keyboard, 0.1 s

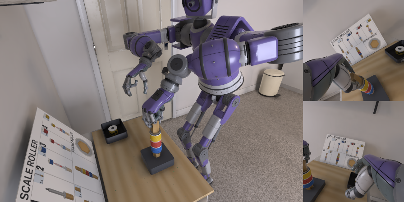R -91 371 705, 5 90 -42, -93 -11 -34, 58, tips 15 10 124, 24 83 125, 6 83 125, -10 40 66. L -16 393 498, 1 100 0, 85 0 52, 12, tips 16 -28 124, 15 -66 125, 7 -44 64, -10 -42 56. Base. Camera 607, -3 51 86, 100 7 0

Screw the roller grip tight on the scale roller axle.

L> e8 x12
